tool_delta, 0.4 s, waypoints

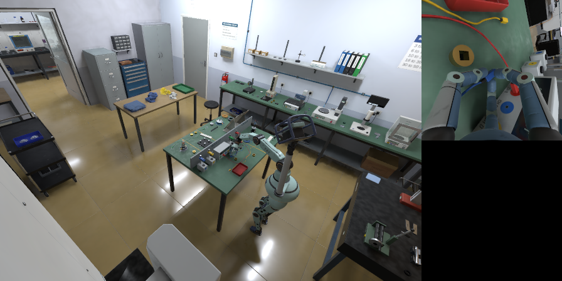R 332 1503 1686, -38 60 -70, -90 -40 15, 14, tips 0 -17 146, 11 7 144, -13 7 145. Base. Camera 1551, 3 61 79, 100 -5 0

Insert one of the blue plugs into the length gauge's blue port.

R503501498500500500496t500504498i498499500m503498499
